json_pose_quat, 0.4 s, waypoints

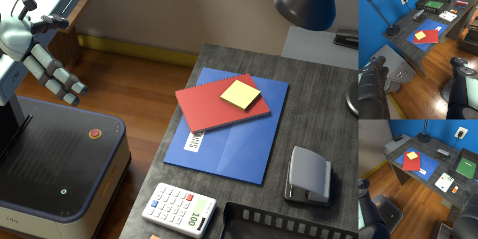R 441 -275 301, 64 38 -66, 54 -84 4, 152, tips 0 -119 157, 15 118 160, -15 118 160. L 461 233 283, 60 -46 -66, -70 -70 -14, 152, tips 0 92 177, 15 -91 178, -15 -91 178. Camera 947 -1018 1073, -24 62 -75, 95 31 -4
{"right": {"position": [0.441, -0.275, 0.301], "rotation": [0.098, -0.873, -0.263, -0.398], "gripper": 0.152, "thumb": [0.000, -0.119, 0.157], "index": [0.015, 0.118, 0.160], "middle": [-0.015, 0.118, 0.160]}, "left": {"position": [0.461, 0.233, 0.283], "rotation": [0.095, 0.831, -0.373, 0.401], "gripper": 0.152, "thumb": [0.000, 0.092, 0.177], "index": [0.015, -0.091, 0.178], "middle": [-0.015, -0.091, 0.178]}}

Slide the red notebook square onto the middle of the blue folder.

{"right": {"position": [0.474, -0.245, 0.273], "rotation": [0.102, -0.870, -0.270, -0.400], "thumb": [0.000, -0.102, 0.170], "index": [0.015, 0.104, 0.170], "middle": [-0.015, 0.104, 0.170]}, "left": {"position": [0.462, 0.233, 0.283]}}
